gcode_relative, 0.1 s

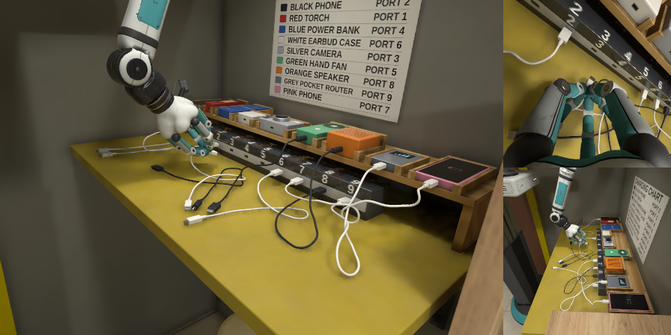R 470 6 55, 67 -3 -74, -25 -95 -19, 9, tips 0 -13 146, 7 -3 143, 7 9 146, -5 11 145, -10 -5 145. Base. Camera 27 -681 300, 62 71 -34, 77 -64 5

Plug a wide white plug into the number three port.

G91 G1 X8.8 Y4.9 Z-4.5 A-0.4 B-1.9 C2.0 S0.0
